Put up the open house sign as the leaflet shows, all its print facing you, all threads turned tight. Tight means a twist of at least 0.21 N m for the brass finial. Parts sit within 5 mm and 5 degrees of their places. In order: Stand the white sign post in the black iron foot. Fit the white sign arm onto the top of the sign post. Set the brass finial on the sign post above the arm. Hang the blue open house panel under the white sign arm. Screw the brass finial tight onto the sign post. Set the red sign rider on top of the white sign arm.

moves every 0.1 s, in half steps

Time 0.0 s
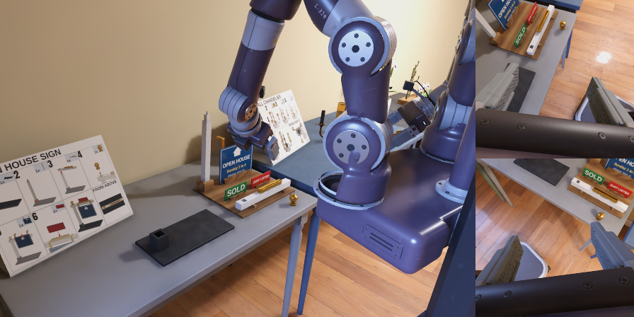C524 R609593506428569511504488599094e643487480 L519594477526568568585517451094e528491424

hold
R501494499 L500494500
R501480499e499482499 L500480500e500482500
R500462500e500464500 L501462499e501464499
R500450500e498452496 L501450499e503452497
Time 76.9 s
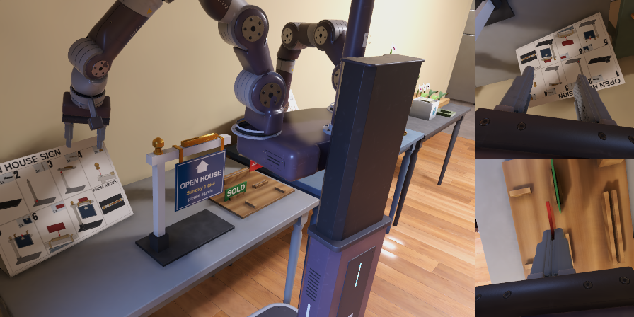C524 R529653587472591470429501570003e555533595 L415590456474591531408486464056e477492461

R477408434
R477410434
R477410434
R477410437496500502500
R477408437
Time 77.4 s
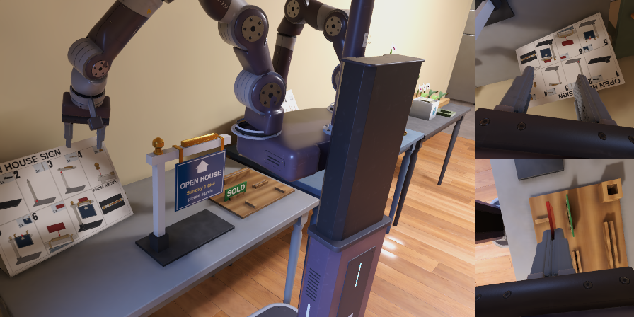C524 R522629571471591470429500571003e553511578 L415590456474591531408486464056e477492461

R477410437
R478410436
R478410436
R475410436
R471414434
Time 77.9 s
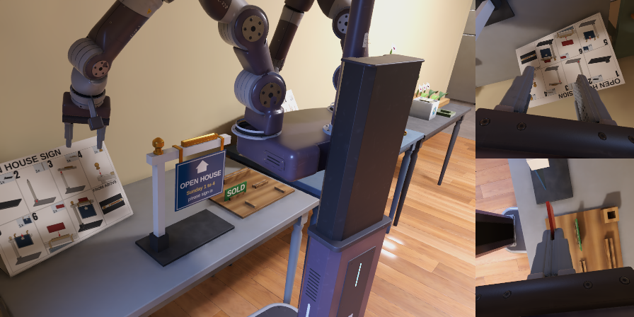C524 R515606555471591470429500571003e559492559 L415589456474591531408486464056e478492461

R465422432497500503500
R455436425
R444450420
R434468419
R428482419
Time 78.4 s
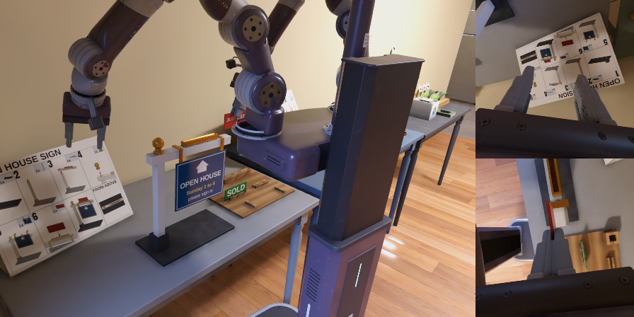C524 R501593535470590470429500571003e561485545 L415589456474591531408486464056e478492461

R425490419
R425492419
R425494419
R428496422
R440496435
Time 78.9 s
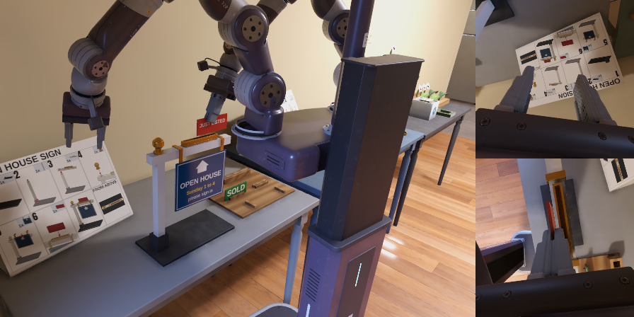C524 R482593515470590470429500570003e550489536 L415589456474591531408486464056e478492461

R455496452
R476496472
hold
hold
hold
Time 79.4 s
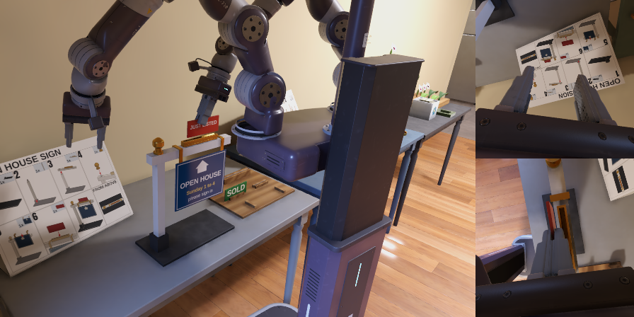C524 R478592510469590469429500570003e547491533 L415589456474591531408486464056e478492461

hold
hold
R500500503
hold
hold
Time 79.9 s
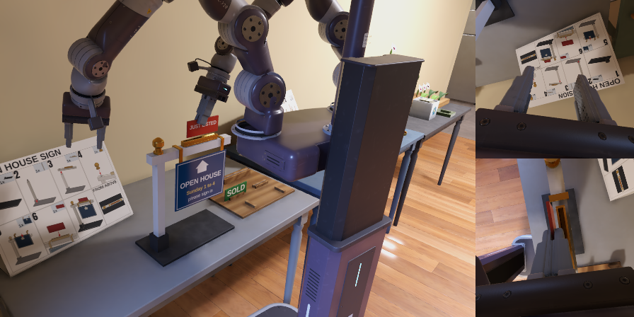C524 R477593510469590469429500570003e546492533 L415589456474591531408486464056e478492461

hold
R493506510503500494500
R485516522507500490500
R486518517
R495516506
R499510499500500500500
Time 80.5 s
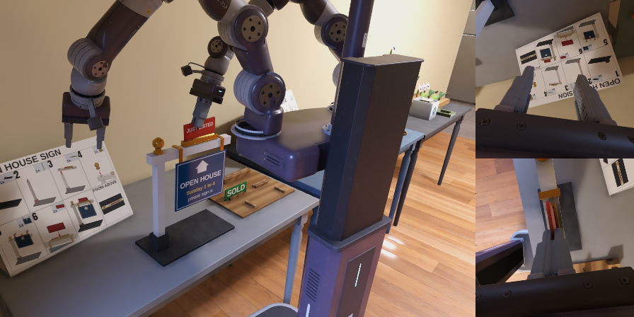C524 R475596513474592472429502570003e542495534 L415590456474591531408486464056e478492461

R498506496
R501506496497500503500
R503508500495500506500
R504510504493500507500
R504510504495500506500
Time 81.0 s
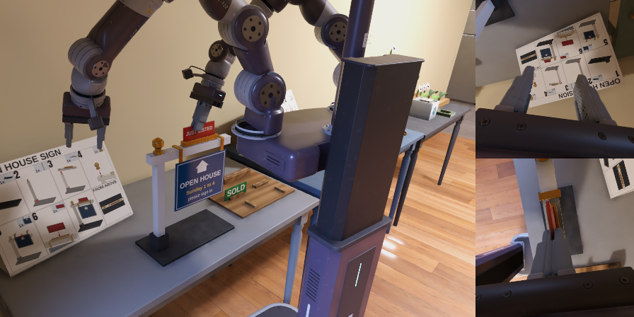C524 R474599512471591469429502570003e541496534 L415589456474591531408486464056e478492461

hold
hold
hold
hold
hold
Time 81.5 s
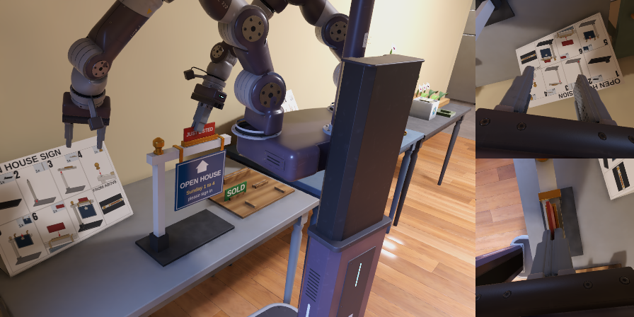C524 R475599513470590468429501570003e541496535 L415589456474591531408486464056e478492461

R503502500499500501533
hold
hold
hold
hold
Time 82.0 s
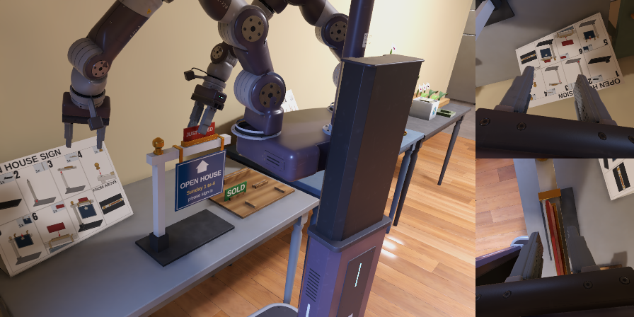C524 R475600513470590468429501570036e541496535 L415589456474591531408486464056e478492461

hold
R503494503
R510476510
R516458518500500500507
R521440525
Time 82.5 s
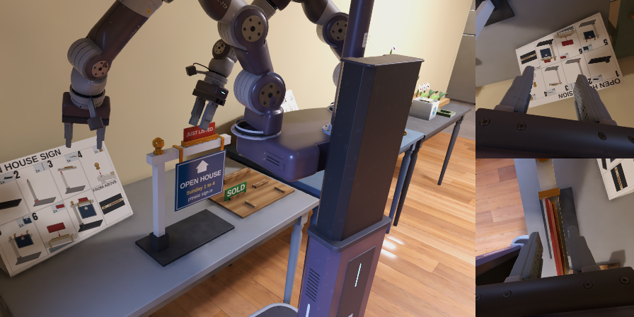C524 R476595514470590468429501570043e544493536 L415590456474591531408486464056e478492461

R521432533501500499511
R518426539
R514428541501500499506
R508440535
R507454528
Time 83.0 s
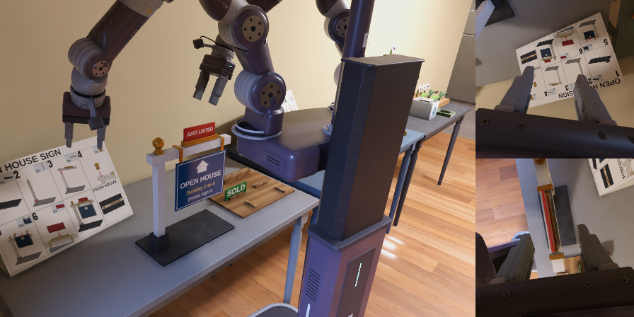C524 R479578523470590468429501570060e555485540 L415589456474591531408486464056e478492461

R506476514
hold
R503498500
hold
hold
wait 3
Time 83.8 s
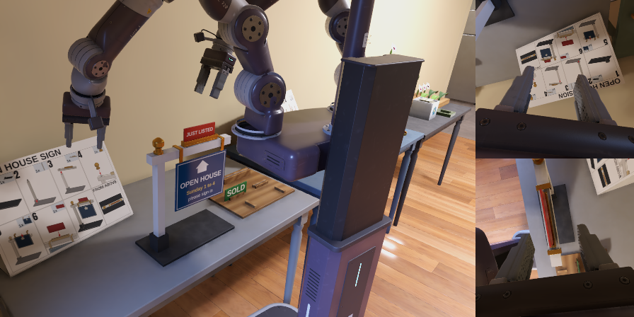C524 R480575525470590468429501570060e557485540 L415589456474591531408486464056e478492461

R504498501
hold
hold
hold
hold
hold
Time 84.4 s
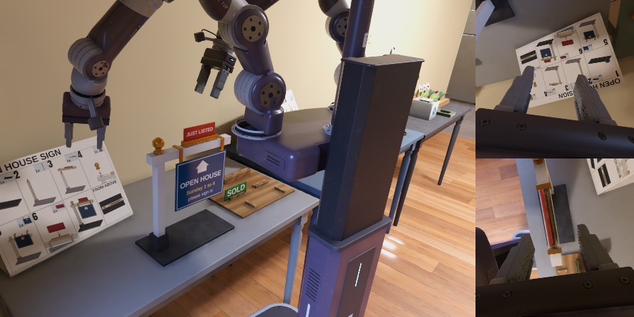C524 R480574525470590468429501570060e557484540 L415589456474591531408486464056e478492461

hold
hold
hold
hold
hold
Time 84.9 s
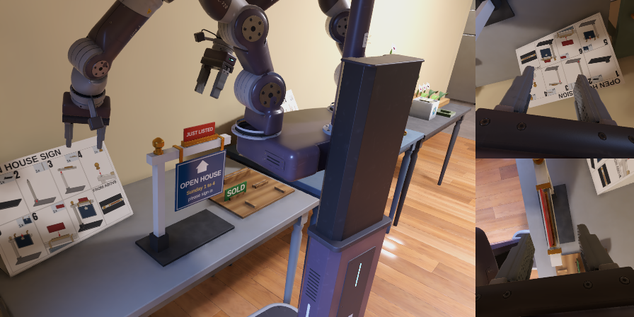C524 R480574525470590468429502570060e557484540 L415589456474591531408486464056e478492461

done
